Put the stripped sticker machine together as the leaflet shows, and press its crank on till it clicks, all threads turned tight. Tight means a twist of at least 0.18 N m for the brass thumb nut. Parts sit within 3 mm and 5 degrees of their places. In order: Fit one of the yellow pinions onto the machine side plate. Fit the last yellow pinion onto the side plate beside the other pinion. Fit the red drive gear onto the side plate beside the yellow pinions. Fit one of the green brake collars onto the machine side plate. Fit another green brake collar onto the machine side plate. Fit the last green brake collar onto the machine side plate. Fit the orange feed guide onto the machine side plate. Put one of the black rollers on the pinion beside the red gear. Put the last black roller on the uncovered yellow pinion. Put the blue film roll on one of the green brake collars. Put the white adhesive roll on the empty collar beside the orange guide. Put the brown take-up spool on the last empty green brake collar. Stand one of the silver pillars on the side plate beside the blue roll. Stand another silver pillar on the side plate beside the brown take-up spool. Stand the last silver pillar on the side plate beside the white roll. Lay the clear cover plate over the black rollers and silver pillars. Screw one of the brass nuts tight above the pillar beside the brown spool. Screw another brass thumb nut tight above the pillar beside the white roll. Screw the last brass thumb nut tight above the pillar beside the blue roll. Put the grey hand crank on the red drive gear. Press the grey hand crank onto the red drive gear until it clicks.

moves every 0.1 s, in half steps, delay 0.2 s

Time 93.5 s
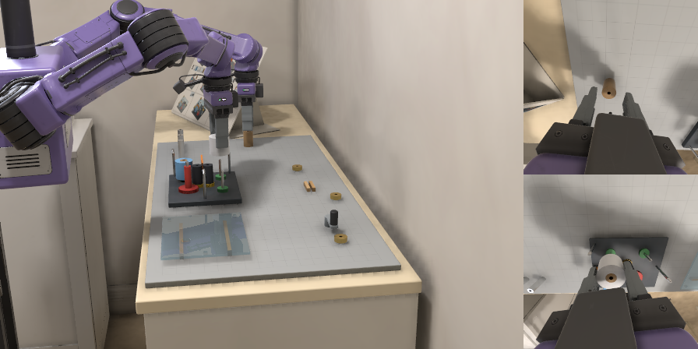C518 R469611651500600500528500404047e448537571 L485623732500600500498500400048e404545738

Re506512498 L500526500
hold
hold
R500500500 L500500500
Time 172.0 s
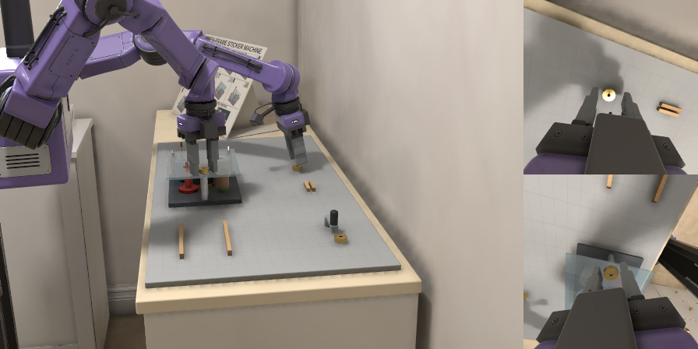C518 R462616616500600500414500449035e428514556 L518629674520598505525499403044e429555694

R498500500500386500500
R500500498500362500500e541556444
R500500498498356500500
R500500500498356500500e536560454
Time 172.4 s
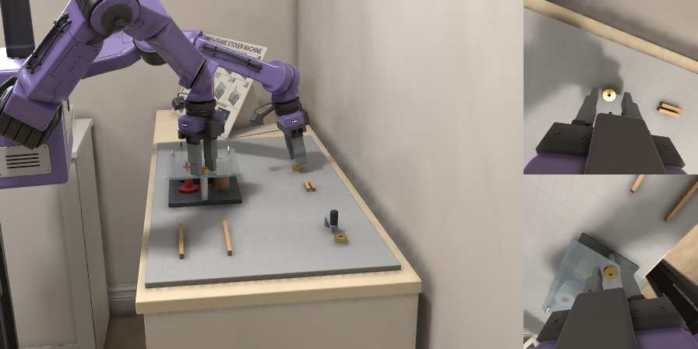C518 R462616616500600500444500417035e431518552 L518629674520598505525499403044e429555694

R500500500500356500500
R500500500500356500500e530560462
R500500500500356500500
R500500500500356500500e525554473
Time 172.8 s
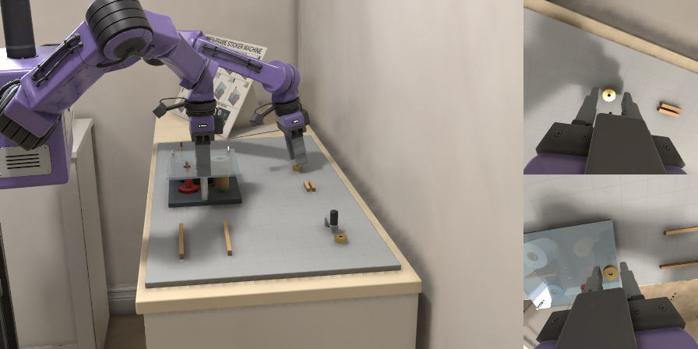C518 R462616616500600500526500403035e437527544 L518629674520598505525499403044e429555694

R500500500500356500500
R500500500500356500500e519552479
R500500500500356500500
R500500500500356500500e517550485
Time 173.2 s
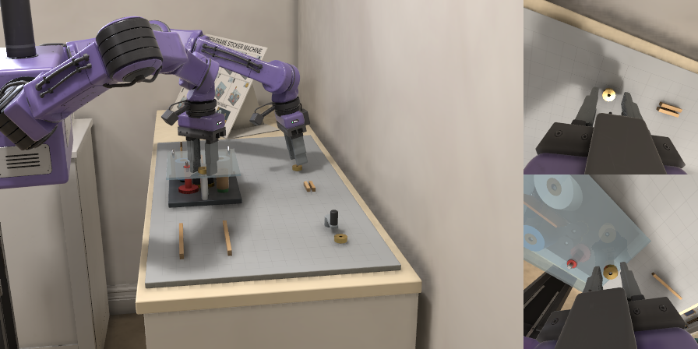C518 R462616616500600500590500456035e441536539 L518629674520598505525499403044e429555694

R500500500500356500500
R500500500500356500500e515548489
R500500500500356500500
R498500500500356500500e512546495
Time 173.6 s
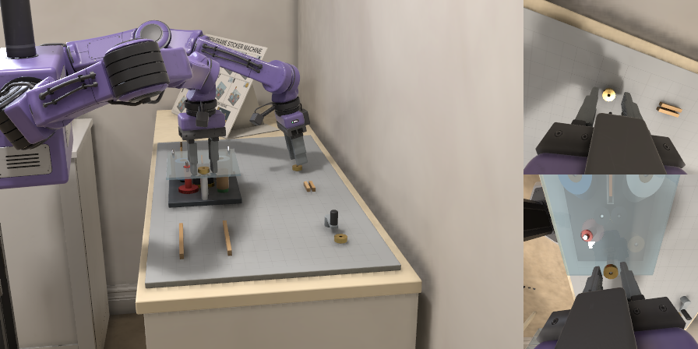C518 R463616616500600500592500539035e444545536 L518629674520598505525499403044e429555694

R500500500500356500500
R498500500500356500500e510544495
R500500500500354498500
R500500500500354500500
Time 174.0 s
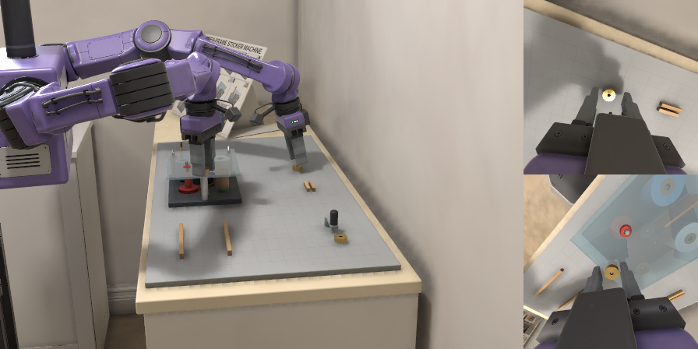C518 R462616616500600500530500595035e446552534 L518629674520598505525499403044e429555694

R500500500500380500479e506534498
R500500500500428500500
hold
hold
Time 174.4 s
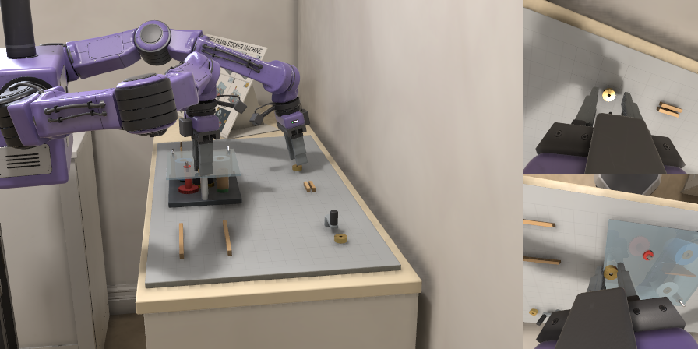C518 R462616616500600500453500588025e448558534 L518629674520598505525499403044e429555694

R502500498500526500500
R502500498500572500500
R502500498500616500500e494468502
R502500498500640500500
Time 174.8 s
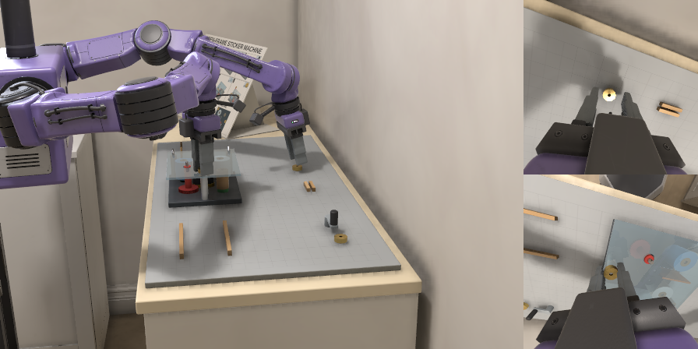C518 R462616616500600500453500588025e448560534 L518629674520598505525499403044e429555694

R502500498500646500500
R502500498500648500500e492460508
R502500498500648500500
R500500498500648500500
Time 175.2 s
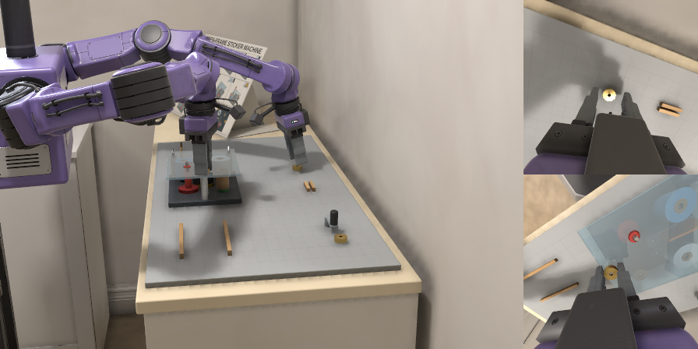C518 R462616617500600500529500596025e447554534 L518629674520598505525499403044e429555694

R500500498500648500500e487456509
R500500498500648500500
R500500496498648500500e487456513
R500500496498648500500
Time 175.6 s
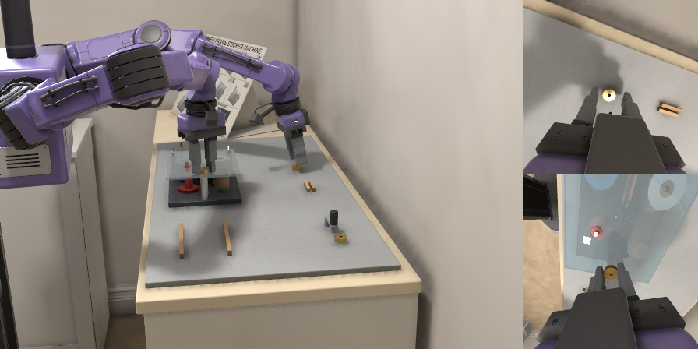C518 R462616617500600500591500541025e445546536 L518629674520598505525499403044e429555694

R500500496498648500500e483452517
R500500496498648500500
R500500498500648500500e479450523
R500500498500646500500
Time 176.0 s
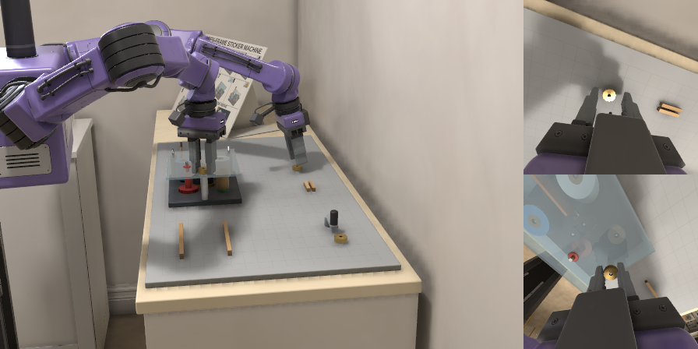C518 R462616617500600500590500457025e442539538 L518629674520598505525499403044e429555694

R500500498500646500500e474446529
R498500498500646500500
R498500498500648500500e470446536
R498500498500648500500
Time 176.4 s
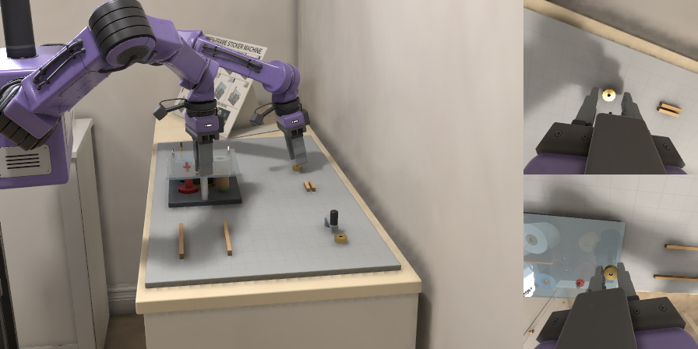C518 R463616617500600500527500404025e438530542 L518629674520598505525499403044e429555694

R498500498500646500500e465446546
R498500498500646500500
R500500498500620500500e467458546
R500500498500576500500
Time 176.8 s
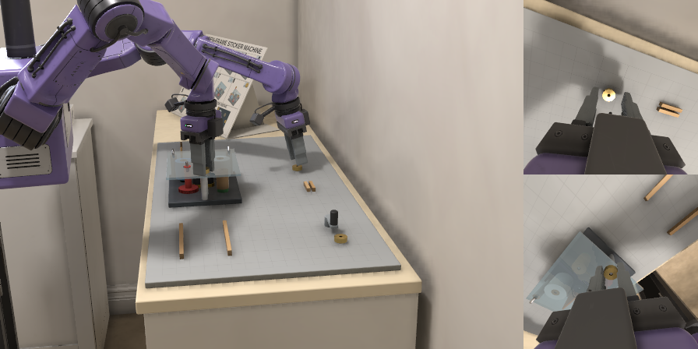C518 R463616616500600500453500412025e433520549 L518629674520598505525499403044e429555694

hold
hold
hold
hold
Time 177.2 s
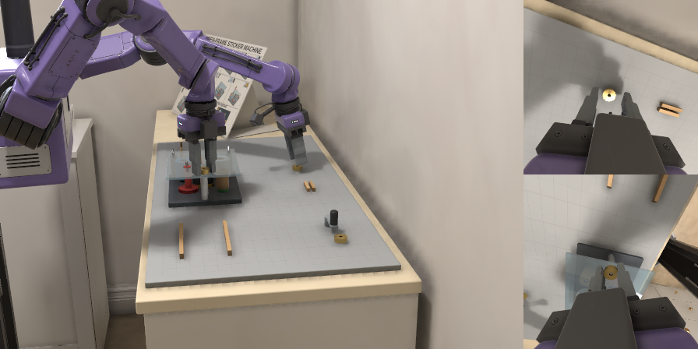C518 R462616616500600500414500449025e429515555 L518629674520598505525499403044e429555694

R500498498498500500510 L502512502
R500498498498492500509 L504524502502500500500
R500500500500452500500 L504530502
R500500502500406500500e528536459 L502526502
R500500500500370500500 L502516502
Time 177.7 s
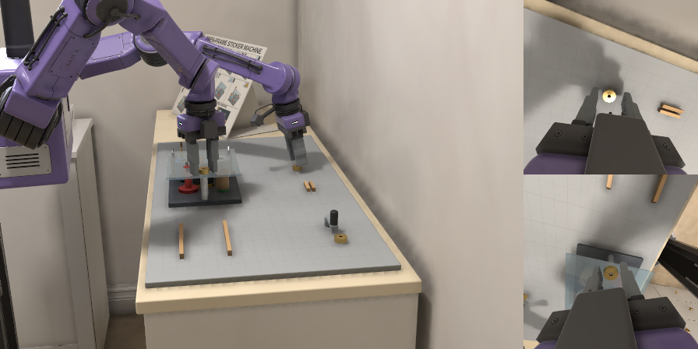C518 R462616616500600500414500448034e428515555 L518630674520598505525500403044e429556694

R500500500500358500500e539558446
R500500498500356500500
R500500500500356500500e534560458
R500500500500356500500
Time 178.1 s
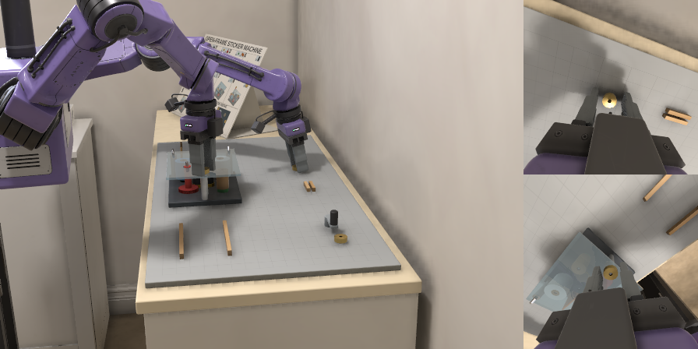C518 R463616616500600500462500407034e434521548 L519634674520598506525500403044e429559693

R500500500500356500500e530558468
R500500500500356500500
R500500500500356500500e523554475
R500500500498356500500
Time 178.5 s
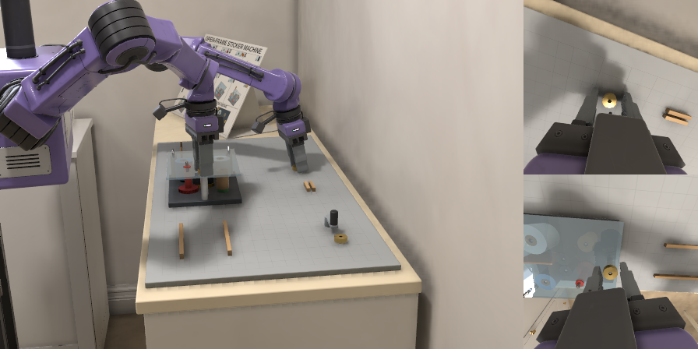C518 R463616616500600500546500411034e439531541 L519634674520598506525500403044e429559693

R500500500498356500500e519550483
R500500500500356500500
R498500500500356500500e517554483
R498500500500354500500
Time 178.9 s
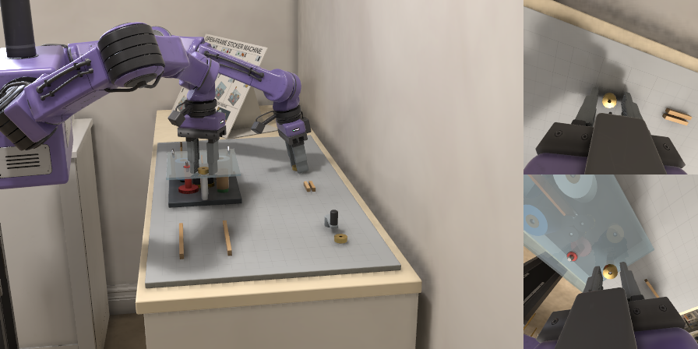C518 R463616616500600500597500476034e443540538 L519634674520598506525500403044e429559693

R500500500500354500500
R500500500500356500500e510542493
R500500500500356500500
R500500500500356500500e510544495
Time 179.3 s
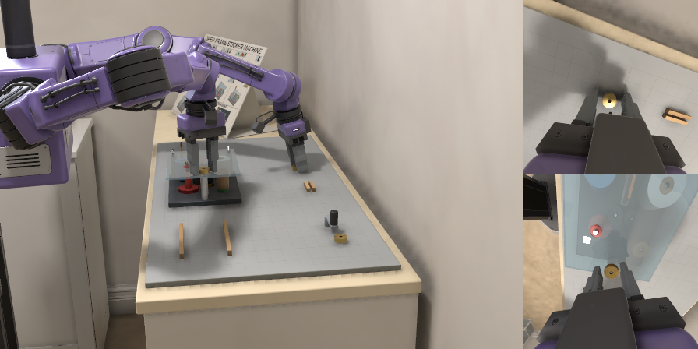C518 R462616616500600500581500559034e445548535 L519634674520598506525500403044e429559693

R500500500500356500500
R500500500500356500500e508540496
R500502500500364500480
R500502500500402500500
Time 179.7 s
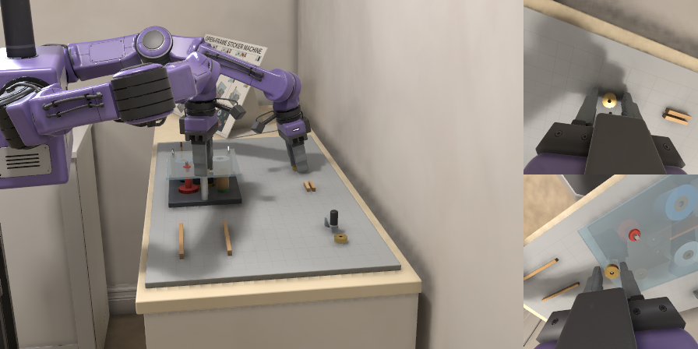C518 R463616616500600500519500598034e447555534 L519634674520598505525500403044e429559693

hold
hold
R500500498500506500500
R500500498500550500500e498492500
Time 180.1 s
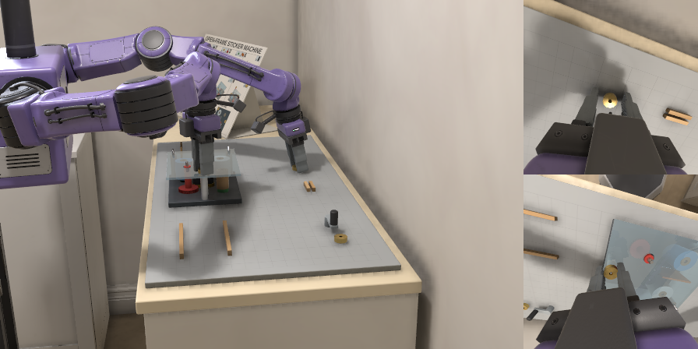C518 R462616616500600500448500585025e448559534 L518634675520598505525500403044e429559693

R500500498500596500500
R500500498500634500500e494468502
R500500498500646500500
R500500498500650500500e492460506
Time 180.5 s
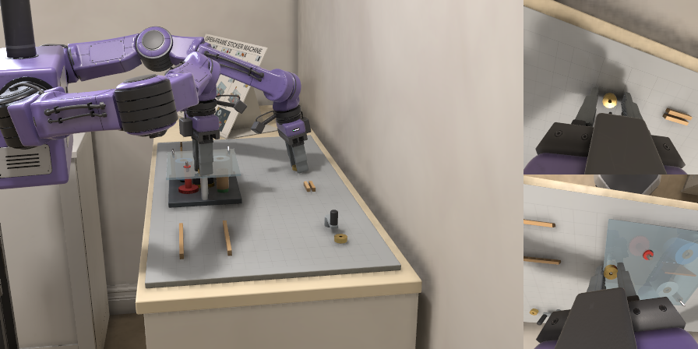C518 R462616616500600500467500594025e447558534 L519634675520598505525500403044e429559693

R500500498500650500500
R500500498500652500500e490458507
R500500498500652500500
R500500498500652500500e487456511
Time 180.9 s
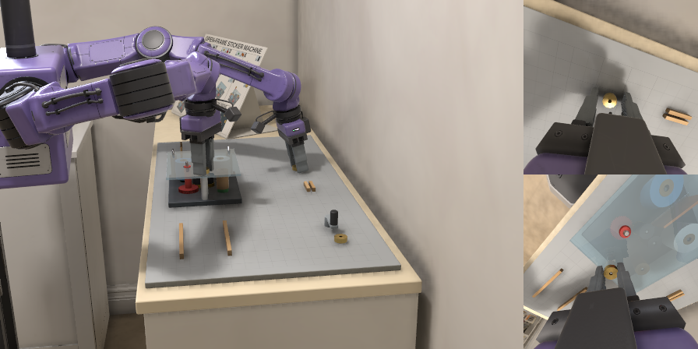C518 R462616616500600500550500587025e446552534 L519634675520598505525500403044e429559693

R500500498498650500500
R500500498498650500500e485454515
R500500498498650500500
R500500498500650500500e483452519
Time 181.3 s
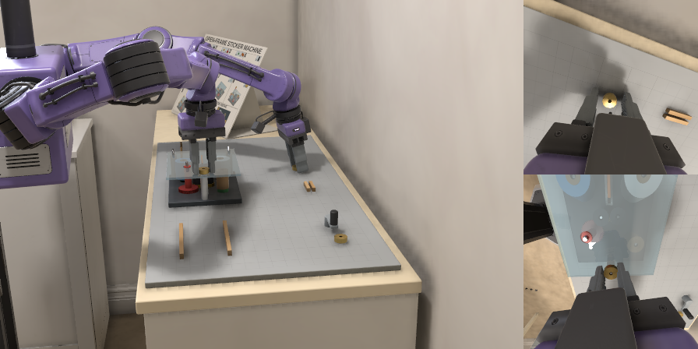C518 R462616617500600500599500517025e444544536 L519634674520598505525500403044e429559693

R500500498500648500500
R500500498500648500500e479448525
R500500498500648500500
R500500498500648500500e472446533
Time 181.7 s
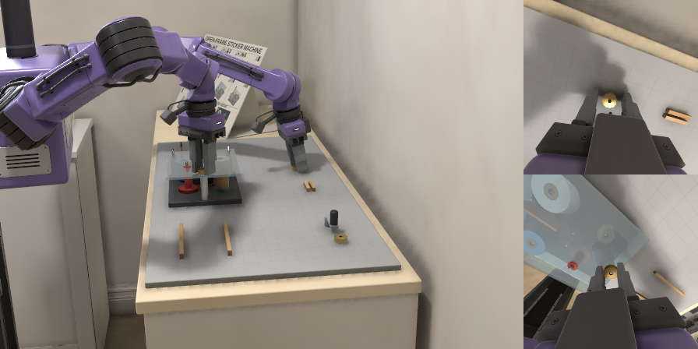C518 R462616617500600500575500434025e441535539 L519634674520598505525500403044e429559693

R500500498500640500500
R500500498500600500500
hold
hold
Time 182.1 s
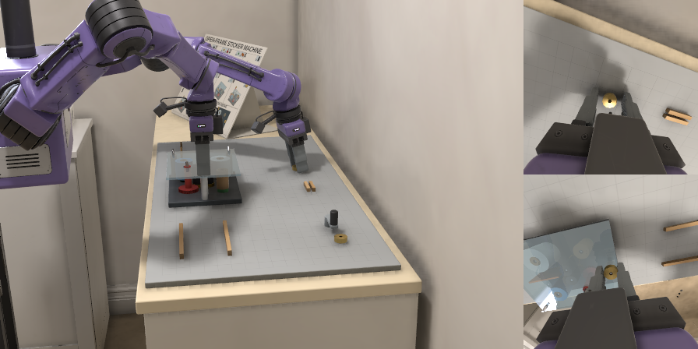C518 R462616616500600500498500400025e436526545 L519634674520598506525500403044e429559693

hold
hold
R500500498500530500500e496494506
R500500498500560500500
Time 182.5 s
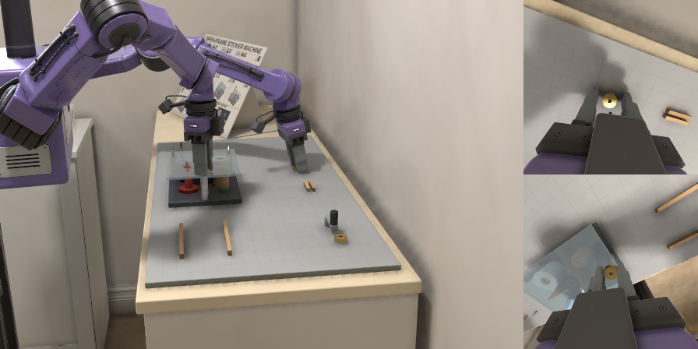C518 R462616616500600500476500403025e435523547 L519634675520598505525500403044e429559693

R500500498500584500500e481472527
R500500498500584500500
R500500498498560500500
R500500498498532500500
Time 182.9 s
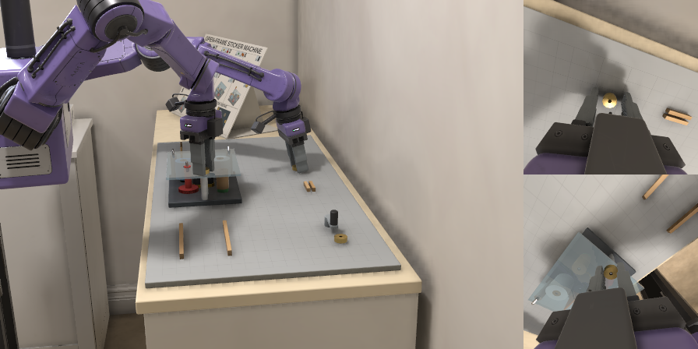C518 R462616616500600500445500416025e433520549 L519634675520598505525500403044e429559693

hold
R500500498500504500500
hold
R500500498500506500500
